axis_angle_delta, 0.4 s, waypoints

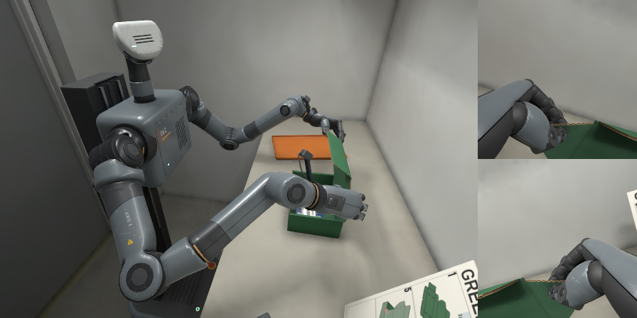R 673 -135 1047, 35 75 -57, 91 -40 3, 0, tips 16 39 123, 24 52 124, 6 56 125, -14 61 121. L 682 183 1048, 30 -77 -57, -94 -35 -2, 0, tips 17 -37 123, 24 -51 124, 6 -54 125, -14 -60 120. Base. Camera 493 -674 1483, -18 83 -53, 98 20 -3

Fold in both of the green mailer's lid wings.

right position: 0.0 -0.1 0.0; rotation: 0.31 0.33 -0.89 0.1; thumb: 0.2 1.6 -0.6; index: -0.1 -0.7 -0.3; middle: 0.0 -0.5 -0.2; ring: 0.0 -0.2 0.0
left position: 0.0 0.0 0.0; rotation: -0.01 0.57 0.82 0.1; gripper: 0.0; thumb: 0.2 -1.4 -0.5; index: -0.1 0.6 -0.3; middle: 0.0 0.6 -0.3; ring: 0.0 0.0 0.0
base: 0.0 0.0 0.0
